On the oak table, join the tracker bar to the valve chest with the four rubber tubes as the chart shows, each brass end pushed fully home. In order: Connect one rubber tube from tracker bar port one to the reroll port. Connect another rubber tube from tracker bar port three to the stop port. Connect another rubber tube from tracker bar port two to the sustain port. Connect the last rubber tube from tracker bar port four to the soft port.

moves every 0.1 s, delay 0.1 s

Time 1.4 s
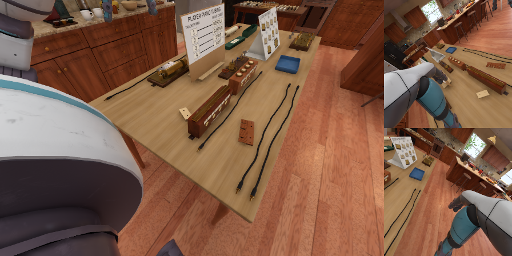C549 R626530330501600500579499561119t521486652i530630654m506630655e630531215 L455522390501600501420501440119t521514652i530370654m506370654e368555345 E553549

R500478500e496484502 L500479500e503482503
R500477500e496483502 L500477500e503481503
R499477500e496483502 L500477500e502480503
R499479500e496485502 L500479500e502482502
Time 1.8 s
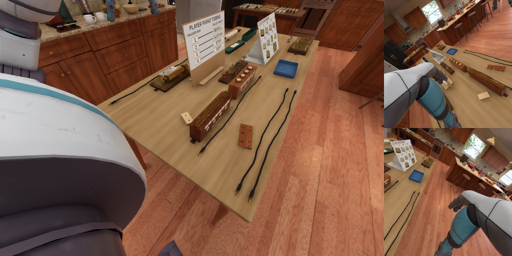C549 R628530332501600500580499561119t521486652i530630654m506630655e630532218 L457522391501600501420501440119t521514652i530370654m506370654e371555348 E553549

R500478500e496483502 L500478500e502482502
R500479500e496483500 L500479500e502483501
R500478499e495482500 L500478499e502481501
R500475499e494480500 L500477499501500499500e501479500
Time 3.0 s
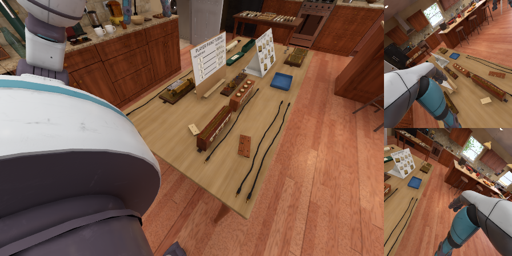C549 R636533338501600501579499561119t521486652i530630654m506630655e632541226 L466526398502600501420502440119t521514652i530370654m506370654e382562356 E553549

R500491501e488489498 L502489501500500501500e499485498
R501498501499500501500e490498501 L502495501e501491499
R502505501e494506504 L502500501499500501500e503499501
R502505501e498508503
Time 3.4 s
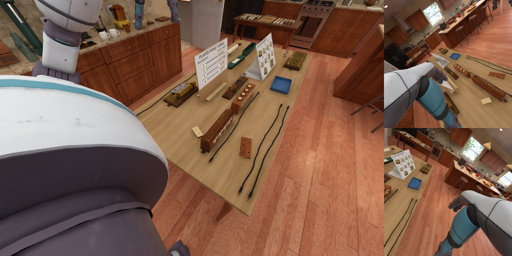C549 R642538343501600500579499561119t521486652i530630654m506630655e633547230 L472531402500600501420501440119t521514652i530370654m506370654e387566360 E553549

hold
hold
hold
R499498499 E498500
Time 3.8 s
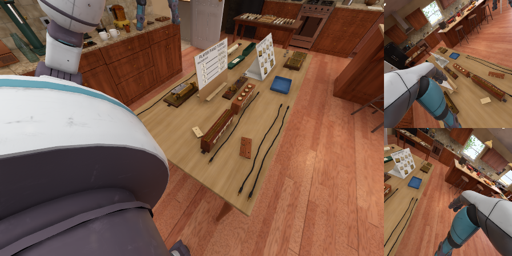C549 R642540343500600500580500561119t521486652i530630654m506630655e632549231 L472531402500600500420500440119t521514652i530370654m506370654e388566360 E553549

E483500
E456501
E421501
E388502
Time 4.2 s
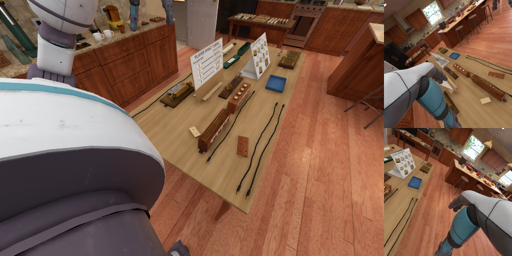C549 R636540351500600500576500565119t521486652i530630654m506630655e632549238 L463531401500600500423500436119t521514652i530370654m506370654e381566354 E549549

E364502
E353503
E356503
E374503
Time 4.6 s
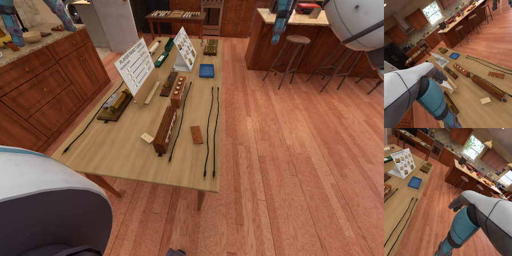C550 R548540406500600500528500596119t521486652i530630654m506630655e606549310 L376531353500600500471500404119t521514652i530370654m506370654e333566269 E516550

E403502
E441501
hold
hold
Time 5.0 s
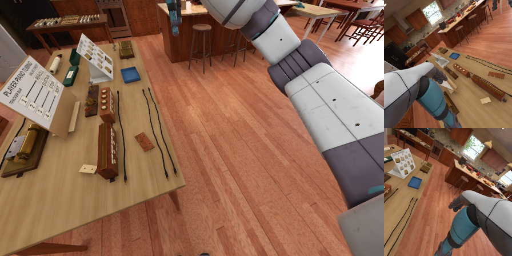C550 R479540412500600500490500600119t521486652i530630654m506630655e569548344 L340531298500600500509500400119t521514652i530370654m506370654e331566204 E494550

hold
hold
hold
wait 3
B501498502
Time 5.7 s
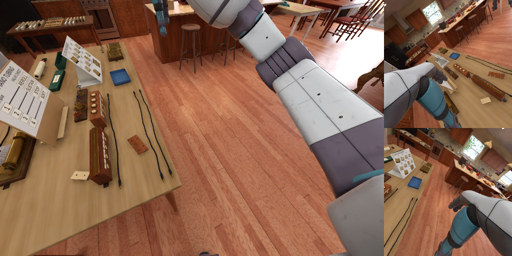C550 R473540411500600500486500599119t521486652i530630654m506630655e565548347 L337531292500600500513500401119t521514652i530370654m506370654e332566198 E492550

B501496503
B502495505
B502494505
B503493507
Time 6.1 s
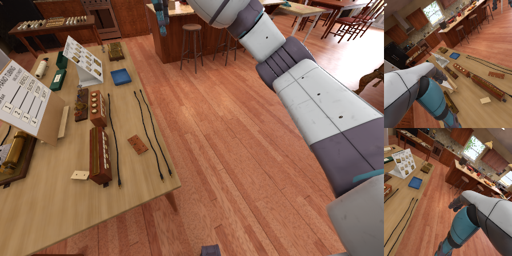C550 R473540411500600500486500599119t521486652i530630654m506630655e565548347 L337531292500600500513500401119t521514652i530370654m506370654e332566198 E492550

B503491508
B504490509
R500500500 L500500500 B505488510
B505487512
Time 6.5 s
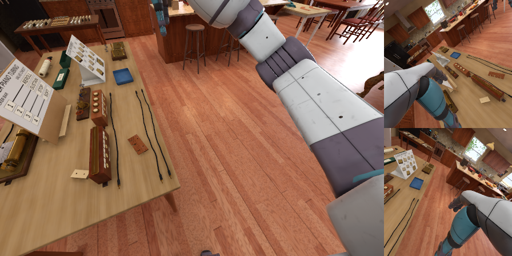C550 R473539411500600500486500599119t521486652i530630654m506630655e565548347 L337531292500600500513500401119t521514652i530370654m506370654e333566198 E492550

B505486513
B506485514
B507483515
B507482517
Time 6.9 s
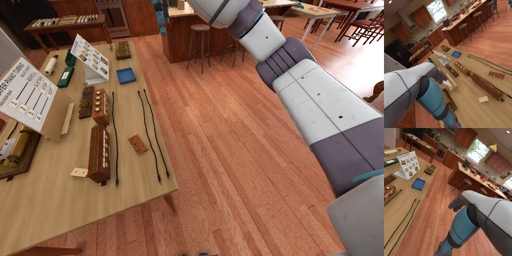C550 R473539411500600500486500599119t521486652i530630654m506630655e565548346 L337531292500600500513500401119t521514652i530370654m506370654e332566199 E492550

B508481518
B508480519
B509478519
B509477520
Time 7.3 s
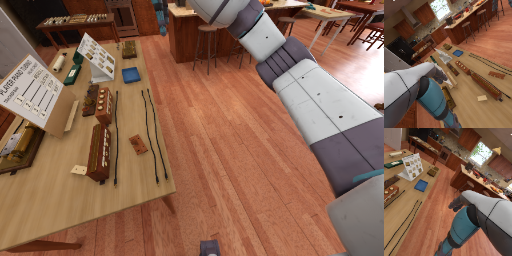C550 R473540411500600500486500599119t521486652i530630654m506630655e565548346 L337531292500600500513500401119t521514652i530370654m506370654e331566199 E492550

B510476522
B510475523
B510474524
B511473525
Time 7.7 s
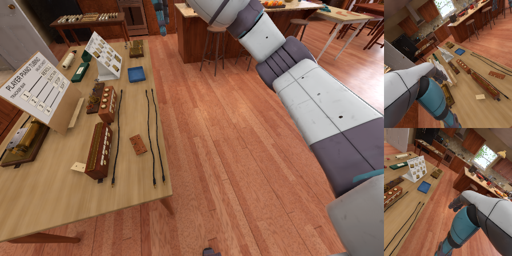C550 R473540411500600500486500599119t521486652i530630654m506630655e565548347 L337531292500600500513500401119t521514652i530370654m506370654e332566198 E492550

B512471526
B512470527
B512469528
B513469529
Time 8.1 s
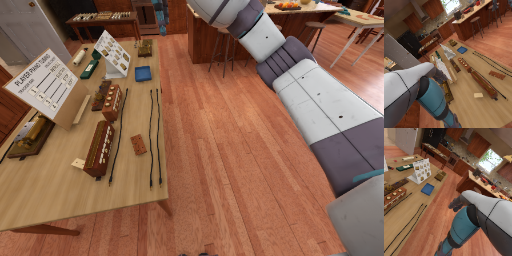C550 R473540411500600500486500599119t521486652i530630654m506630655e565548347 L337531292500600500513500401119t521514652i530370654m506370654e332566198 E492550

B513468530
B513467531
B514466531
B515465532
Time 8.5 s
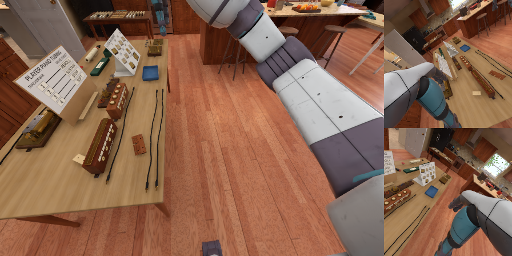C550 R473540411500600500486500599119t521486652i530630654m506630655e565548346 L337531292500600500513500401119t521514652i530370654m506370654e331566199 E492550

B515464533
B515463534
B515463534
B516462534
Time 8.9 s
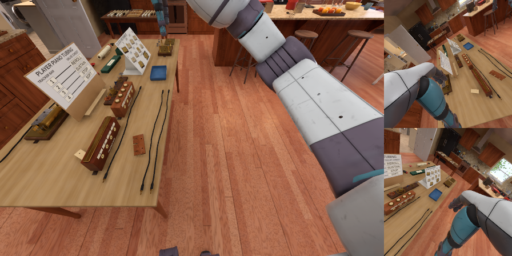C550 R473540411500600500486500599119t521486652i530630654m506630655e565548347 L337531292500600500513500401119t521514652i530370654m506370654e332566198 E492550

B516462535
B516461536
B516460537
B517459537
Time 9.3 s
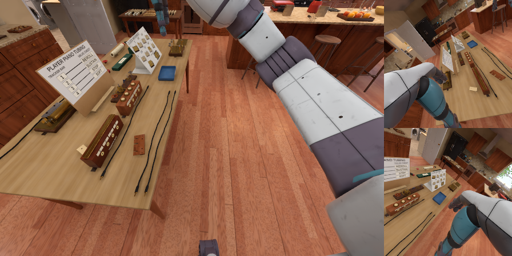C550 R473540411500600500486500599119t521486652i530630654m506630655e565548345 L337531292500600500513500401119t521514652i530370654m506370654e330566199 E492550

B517459538
B517459538
B517459538
B518458538
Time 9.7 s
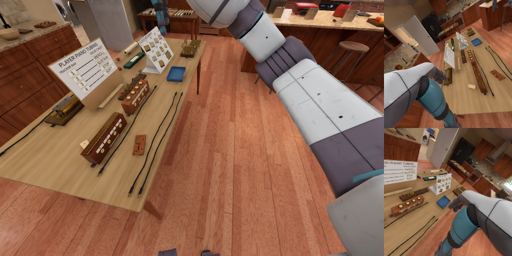C550 R473539411500600500486500599119t521486652i530630654m506630655e565548347 L337531292500600500513500401119t521514652i530370654m506370654e332566198 E492550

B518458539
B518457540
B518457540
B518457539
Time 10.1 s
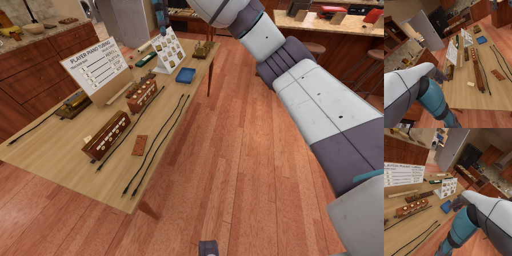C550 R473539411500600500486500599119t521486652i530630654m506630655e565548347 L337531292500600500513500401119t521514652i530370654m506370654e332566198 E492550

B518457539
B518457540
B518456540
B518456540
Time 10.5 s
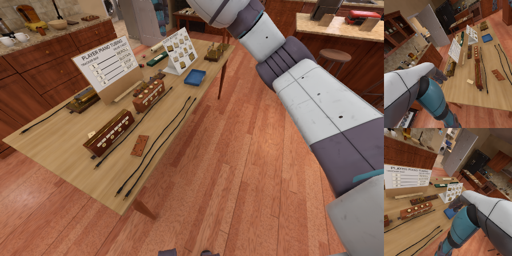C550 R473539411500600500486500599119t521486652i530630654m506630655e565548345 L337531292500600500513500401119t521514652i530370654m506370654e330566200 E492550

B518457540
B518457540
B518457540
B518457540
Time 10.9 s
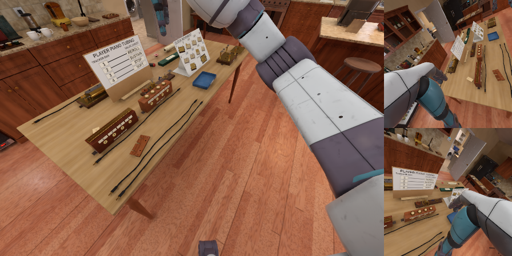C550 R473539411500600500486500599119t521486652i530630654m506630655e565548347 L337531292500600500513501401119t521514652i530370654m506370654e332566198 E492550

B518457539
B518457539
B518458539
B518458539
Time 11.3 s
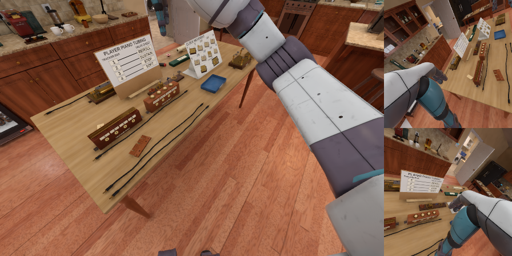C550 R473539411500600500486500599119t521486652i530630654m506630655e565548345 L337531292500600500513501401119t521514652i530370654m506370654e330566200 E492550

B517458538
B517459538
B517459538
B517460537
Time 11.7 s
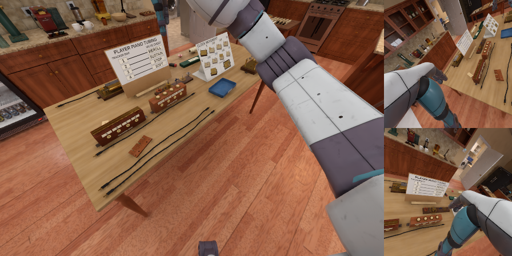C550 R473539411500600500486500599119t521486652i530630654m506630655e565548345 L337531292500600500513500401119t521514652i530370654m506370654e330566199 E492550

B516460536
B516461536
B516461536
B516462535
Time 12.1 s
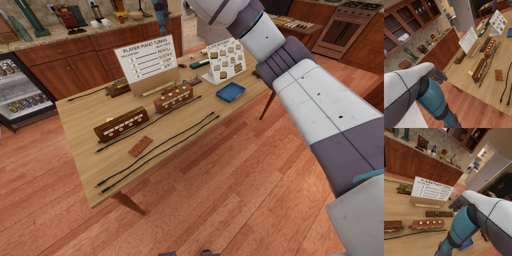C550 R473539411500600500486500599119t521486652i530630654m506630655e565548345 L337531292500600500513500401119t521514652i530370654m506370654e330566199 E492550

B515462534
B515463533
B515464533
B515465532
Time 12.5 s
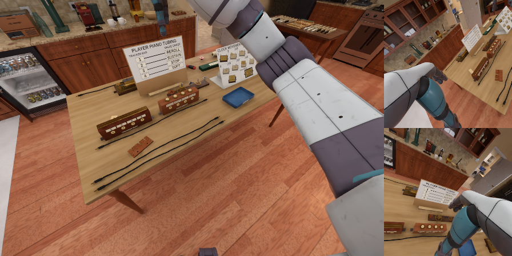C550 R473539411500600500486500599119t521486652i530630654m506630655e564548345 L337531292500600500513500401119t521514652i530370654m506370654e330566199 E492550

B514466532
B514467531
B513468530
B513468529
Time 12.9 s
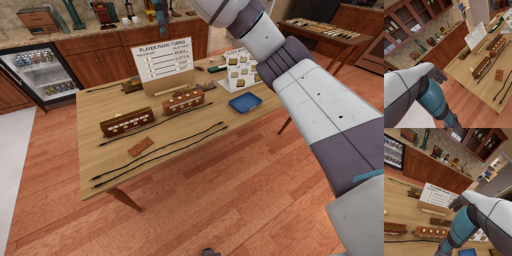C550 R473539411500600500486500599119t521486652i530630654m506630655e565548347 L337531292500600500513500401119t521514652i530370654m506370654e332566198 E492550

B512469528
B512470527
B511472526
B511473525
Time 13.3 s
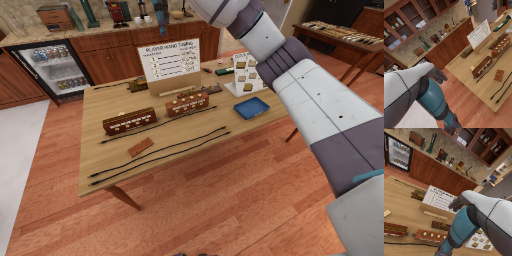C550 R473539411500600500486500599119t521486652i530630654m506630655e565548347 L337531292500600500513500401119t521514652i530370654m506370654e332566198 E492550

B511474524
B510474523
B510475522
B509477521
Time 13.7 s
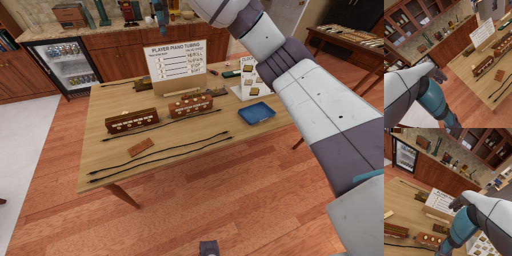C550 R473540411500600500486500599119t521486652i530630654m506630655e565548346 L337531292500600500513500401119t521514652i530370654m506370654e331566199 E492550

B509478520
B508480519
B508481518
B507482517
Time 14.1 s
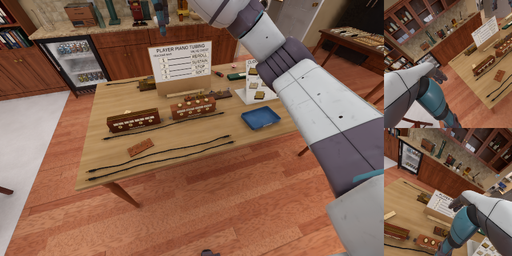C550 R473539411500600500486500599119t521486652i530630654m506630655e565548347 L337531292500600500513500401119t521514652i530370654m506370654e332566198 E492550

B507483515
B506484514
B505485513
B505487512
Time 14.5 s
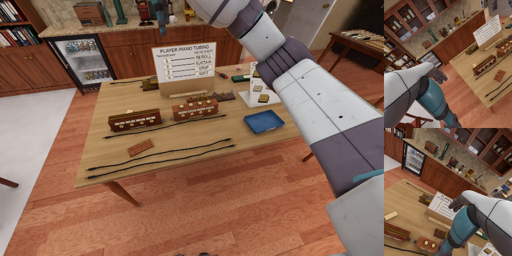C550 R473539411500600500486500599119t521486652i530630654m506630655e565548346 L337531292500600500513500401119t521514652i530370654m506370654e331566199 E492550

B505489511
B504490510
B503491508
B503492507
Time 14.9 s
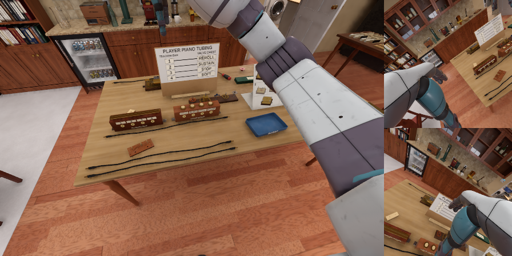C550 R473540411500600500486500599119t521486652i530630654m506630655e565548347 L337531292500600500513500401119t521514652i530370654m506370654e332566198 E492550

B503494505
B502495504
B501496503
hold
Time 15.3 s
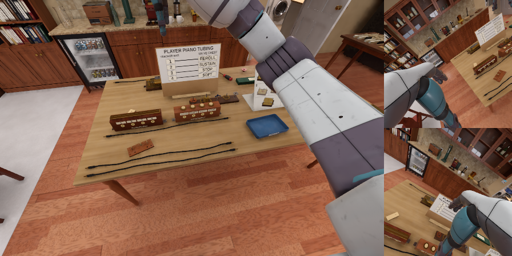C550 R473540411500600500486500599119t521486652i530630654m506630655e565548347 L337531292500600500513500401119t521514652i530370654m506370654e332566198 E492550

hold
hold
hold
hold
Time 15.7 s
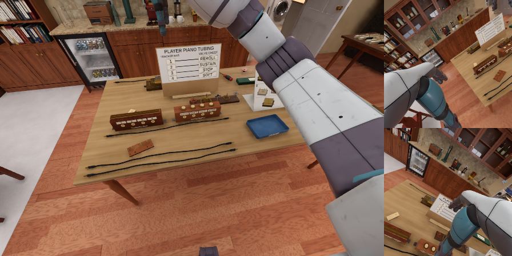C550 R473539411500600500486500599119t521486652i530630654m506630655e565548347 L337531292500600500513500401119t521514652i530370654m506370654e332566198 E492550

hold
hold
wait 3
Li498500500m500512500
Li495500500m500542491
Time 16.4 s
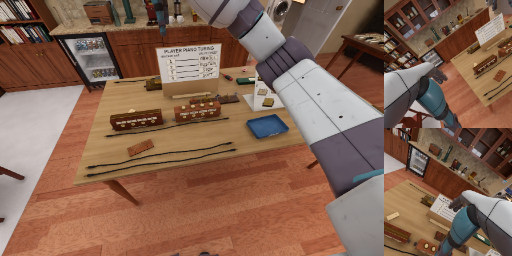C550 R473539411500600500486500599119t521486652i530630654m506630655e565548347 L337531292500600500513500401119t521514652i529370654m506373655e332566198 E492550

Li493500499m501567464
Li494500499m502558446
Lm501530455
Lm501508479
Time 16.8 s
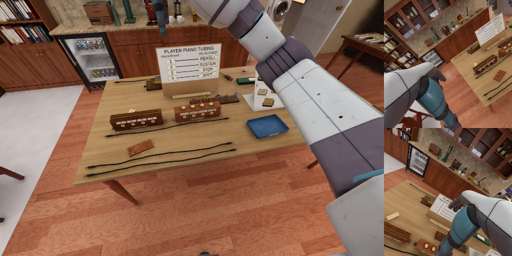C550 R473539411500600500486500599119t521486652i530630654m506630655e565548347 L337531292500600500513500401087t521514652i523371653m507442610e332566198 E492550

Lm501503491
Lm501500494
hold
Ri498500500m500488500
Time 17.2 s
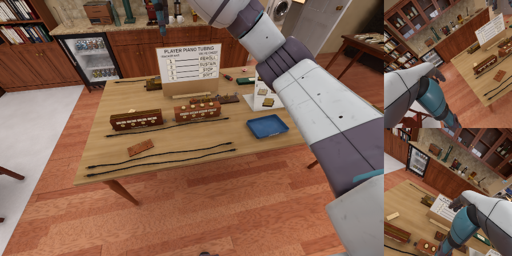C550 R473539411500600500486500599119t521486652i530630654m506630655e565548347 L337531292500600500513500401085t521514652i522371653m509446594e332566198 E492550

Ri495500500m500458491
Ri493500499m501433464
Ri494500499m503442446
Rm501470455
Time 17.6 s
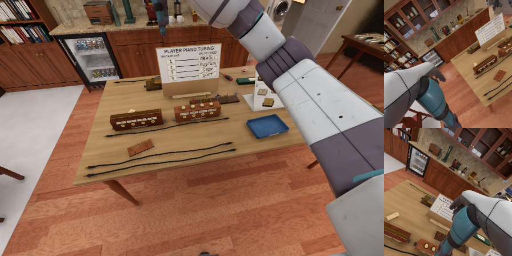C550 R473539411500600500486500599093t521486652i524629653m508571631e565548347 L337531292500600500513500401086t521514652i522371653m509445593e332566198 E492550

Rm501494477
Rm501498490
hold
hold
